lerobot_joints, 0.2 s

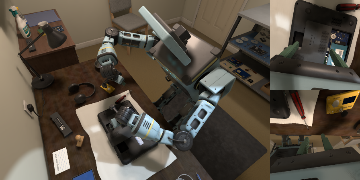R joints 139 35 -105 102 -59 103 44, 423 -197 129, -47 -18 -86, 35 -94 0, 42. L joints 102 21 -61 85 -100 91 -34, 570 47 62, -3 -36 -93, -100 2 2, 106. Torso joints 300. Base. Camera 756 495 923, -36 -55 -75, -85 53 2
{"right_j1.pos": 138.8, "right_j2.pos": 35.3, "right_j3.pos": -105.5, "right_j4.pos": 102.0, "right_j5.pos": -58.5, "right_j6.pos": 103.2, "right_j7.pos": 44.4, "right_grip.pos": 38, "left_j1.pos": 101.5, "left_j2.pos": 21.2, "left_j3.pos": -60.9, "left_j4.pos": 85.4, "left_j5.pos": -100.5, "left_j6.pos": 90.9, "left_j7.pos": -33.5, "left_grip.pos": 96, "t1.pos": 300.0, "forward.pos": 0.0, "left.pos": 0.0, "turn_left.pos": 0.0}

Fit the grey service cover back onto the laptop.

{"right_j1.pos": 138.8, "right_j2.pos": 35.3, "right_j3.pos": -105.5, "right_j4.pos": 102.0, "right_j5.pos": -58.5, "right_j6.pos": 103.2, "right_j7.pos": 44.3, "right_grip.pos": 38, "left_j1.pos": 100.7, "left_j2.pos": 21.4, "left_j3.pos": -61.3, "left_j4.pos": 85.2, "left_j5.pos": -101.1, "left_j6.pos": 89.9, "left_j7.pos": -34.1, "left_grip.pos": 96, "t1.pos": 300.0, "forward.pos": 0.0, "left.pos": 0.0, "turn_left.pos": 0.0}
